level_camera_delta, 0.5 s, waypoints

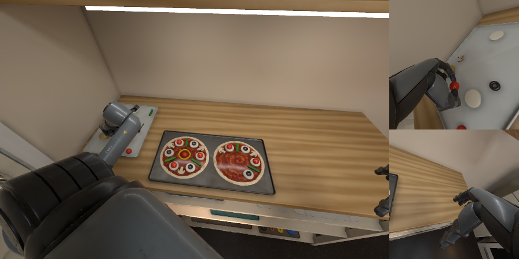R 446 357 128, 0 100 0, 71 0 71, 96, tips 17 -13 122, 29 106 123, 6 107 125, -18 107 121. L -363 550 460, 0 100 -1, 90 0 -45, 9, tips 17 -27 108, 25 -63 109, 6 -44 69, -13 -41 62. Base. Head 38 48. Camera 1451, 0 74 67, 100 0 0

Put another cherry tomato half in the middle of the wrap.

R500500500 L672499558501571499498t500499499i500503499m500500500r500500500 B500500500 E500500
